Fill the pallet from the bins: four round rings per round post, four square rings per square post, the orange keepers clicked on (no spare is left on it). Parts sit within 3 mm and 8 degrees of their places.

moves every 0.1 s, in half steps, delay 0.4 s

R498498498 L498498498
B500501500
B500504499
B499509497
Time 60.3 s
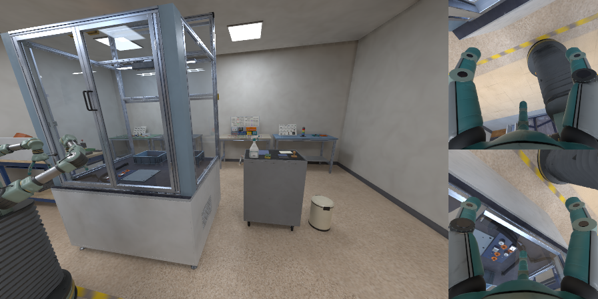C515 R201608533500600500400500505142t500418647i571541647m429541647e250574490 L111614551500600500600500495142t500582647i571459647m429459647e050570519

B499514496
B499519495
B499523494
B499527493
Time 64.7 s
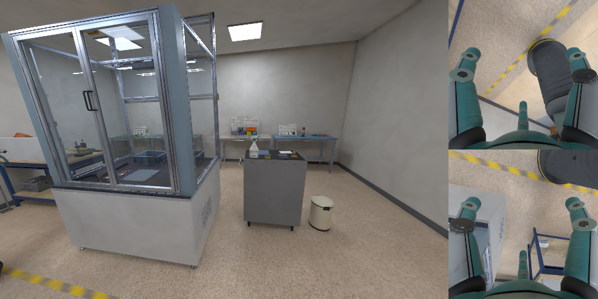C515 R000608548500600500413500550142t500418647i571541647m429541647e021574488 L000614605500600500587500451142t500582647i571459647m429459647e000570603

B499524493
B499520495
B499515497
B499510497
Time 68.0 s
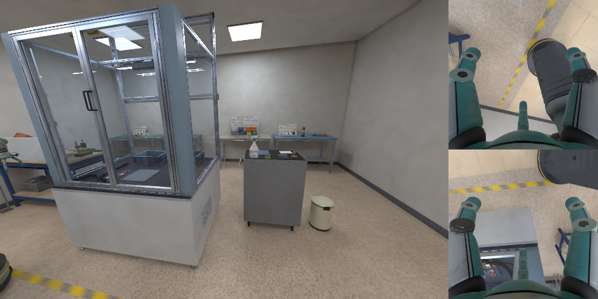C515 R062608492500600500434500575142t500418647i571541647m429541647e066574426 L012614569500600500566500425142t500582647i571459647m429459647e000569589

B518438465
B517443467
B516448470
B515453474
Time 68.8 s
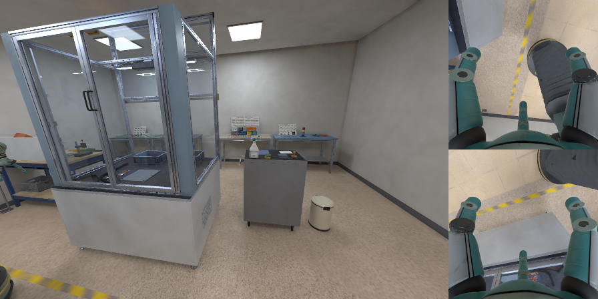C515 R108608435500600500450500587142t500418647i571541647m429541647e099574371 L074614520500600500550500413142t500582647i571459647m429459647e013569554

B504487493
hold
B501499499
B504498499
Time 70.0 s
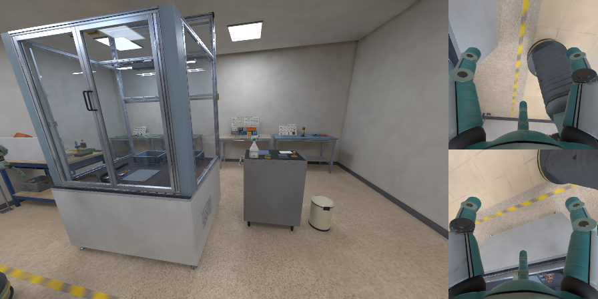C515 R125608417500600500455500590142t500418647i571541647m429541647e112574354 L096614504500600500545500411142t500582647i571459647m429459647e038570542

B529482496
B531481496
B534479496
B536477496
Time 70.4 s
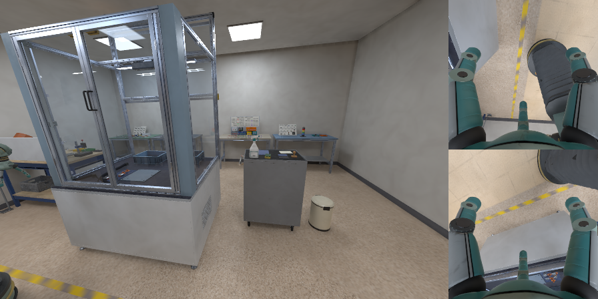C515 R136608416500600500456500590142t500418647i571541647m429541647e122574352 L108614503500600500544500410142t500582647i571459647m429459647e050570540

B539476496
B541475495
B543474495
B545473494
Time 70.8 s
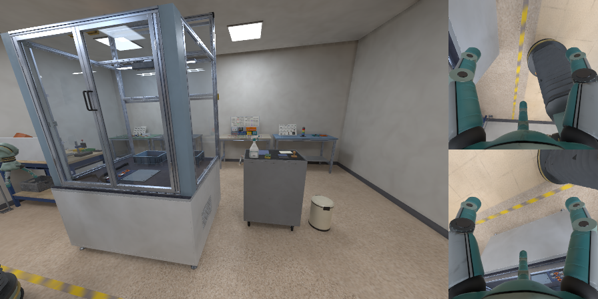C515 R155608412500600500457500590142t500418647i571541647m429541647e138574349 L128614500500600500543500410142t500582647i571459647m429459647e068570538

B547471494
B549470494
B550469494
B552468494
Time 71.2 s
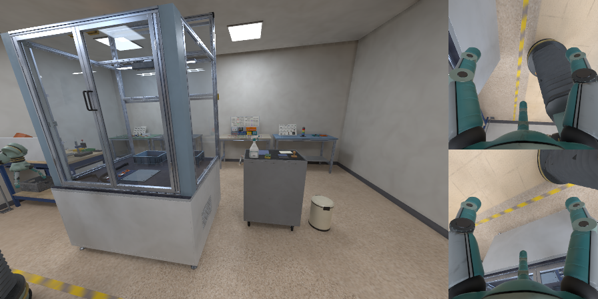C515 R173608409500600500459500591142t500418647i571541647m429541647e158574345 L147614496500600500542500409142t500582647i571459647m429459647e091570535

B554466494
B555466494
B556465493
B557465493
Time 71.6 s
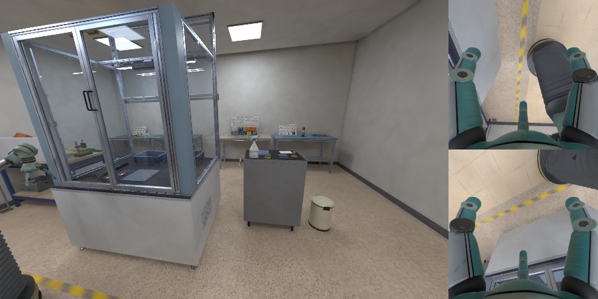C515 R198608403500600500460500592142t500418647i571541647m429541647e181574340 L173614491500600500540500408142t500582647i571459647m429459647e117570531

B558464493
B559463493
B560463493
B561463493
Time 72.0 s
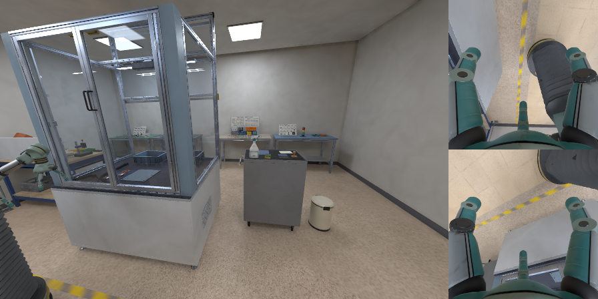C515 R225608397500600500462500592142t500418647i571541647m429541647e207574334 L203614485500600500538500408142t500582647i571459647m429459647e147570526

B561462493
B561462493
B561462493
B562462492
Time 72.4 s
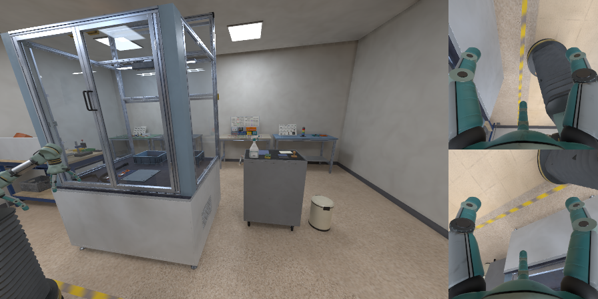C515 R254608389500600500464500593142t500418647i571541647m429541647e235574326 L233614478500600500536500407142t500582647i571459647m429459647e179570521

B562462492
B561462493
B561462493
B560462493
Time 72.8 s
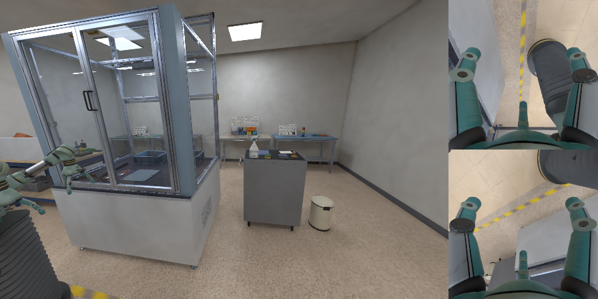C515 R283608381500600500466500594142t500418647i571541647m429541647e263574318 L265614470500600500534500406142t500582647i571459647m429459647e211570514

B560463493
B559464493
B558464493
B557464493
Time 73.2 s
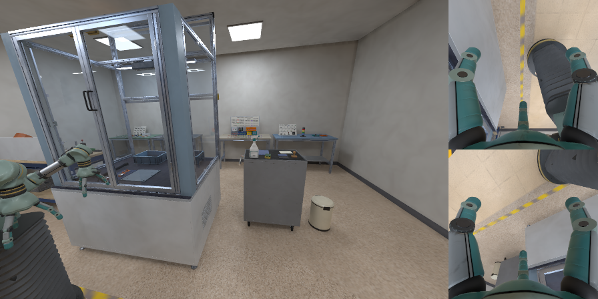C515 R316608371500600500468500595142t500418647i571541647m429541647e291574310 L300614461500600500532500405142t500582647i571459647m429459647e243569506

B556465493
B555467494
B553467494
B551468494
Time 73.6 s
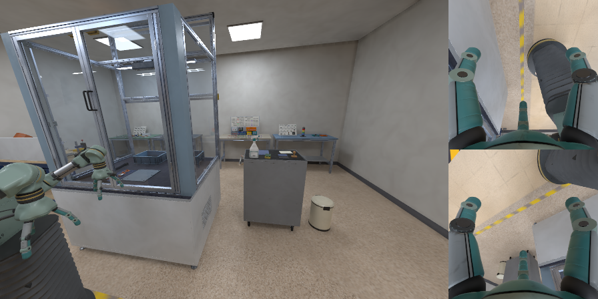C515 R341608363500600500470500595142t500418647i571541647m429541647e318574301 L326614453500600500530500405142t500582647i571459647m429459647e274569499

B550469494
B549470494
B547471494
B544473495
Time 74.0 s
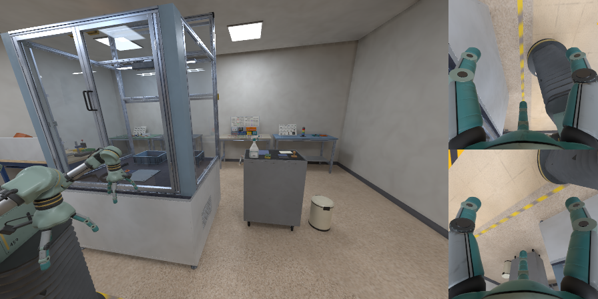C515 R369608353500600500472500596142t500418647i571541647m429541647e342574293 L356614443500600500528500404142t500582647i571459647m429459647e302569491

B542474495
B540475495
B538477496
B536478496
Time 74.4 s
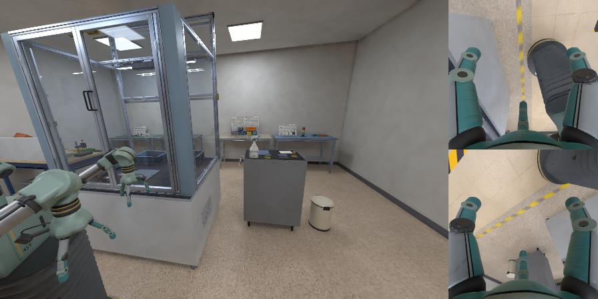C515 R391608345500600500473500596142t500418647i571541647m429541647e363574285 L379614435500600500527500404142t500582647i571459647m429459647e326569484

B533479496
B531481496
B528483497
B526484497
